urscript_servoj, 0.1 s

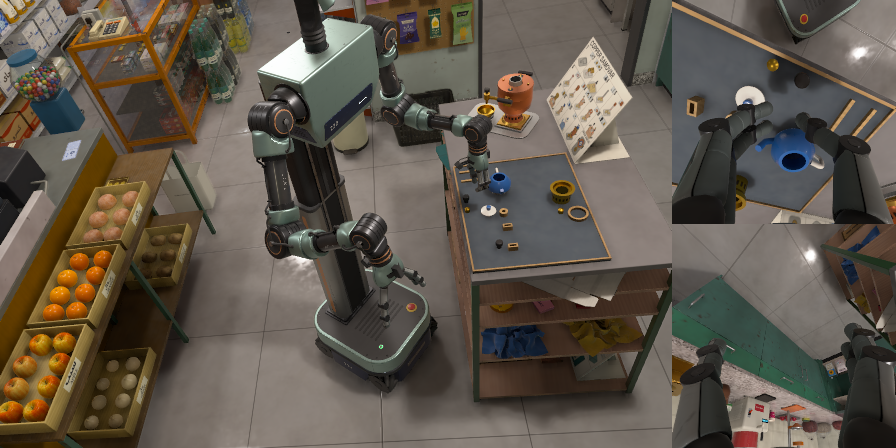R joints 14 28 110 28 -104 -81, 521 -349 1143, 29 0 -96, 0 100 0, 126, tips 0 -75 146, 12 74 147, -12 74 147. L joints -7 12 106 12 -99 -30, 381 291 964, 0 0 -100, -84 54 0, 25, tips 0 21 145, 12 -20 147, -12 -20 147. Torso joints 945. Base. Camera 1062 -950 2268, -54 46 -70, 76 62 -19
servoj([0.2461, 0.4803, 1.9145, 0.4974, -1.8219, -1.4087]) # right
rq_move(0) # right
set_thumb([0.000, -0.075, 0.146]) # right
set_index([0.012, 0.074, 0.147]) # right
set_middle([-0.012, 0.074, 0.147]) # right
servoj([-0.1180, 0.2069, 1.8500, 0.2095, -1.7266, -0.5176]) # left
rq_move(205) # left
set_thumb([0.000, 0.021, 0.145]) # left
set_index([0.012, -0.020, 0.147]) # left
set_middle([-0.012, -0.020, 0.147]) # left
set_torso([0.945])
set_base([0.000, 0.000, 0.0000])

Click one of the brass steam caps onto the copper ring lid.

servoj([0.2459, 0.4795, 1.9155, 0.4965, -1.8226, -1.4087]) # right
servoj([-0.1475, 0.0797, 1.8091, 0.0826, -1.6574, -0.5823]) # left
rq_move(206) # left
set_index([0.012, -0.020, 0.146]) # left
set_middle([-0.012, -0.020, 0.146]) # left
set_base([0.000, 0.000, -0.0002])
